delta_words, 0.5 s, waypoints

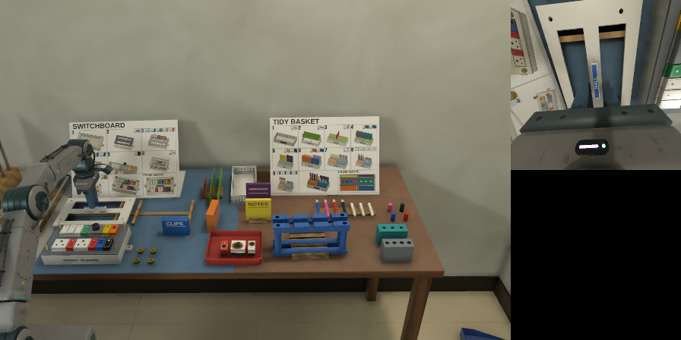R -618 1004 1379, 1 100 0, -1 0 -100, 28. Base. Camera 1064, -1 54 84, 100 2 0

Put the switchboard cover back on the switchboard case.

R right 1 down 19 away 1 tipaway 0 B500500500
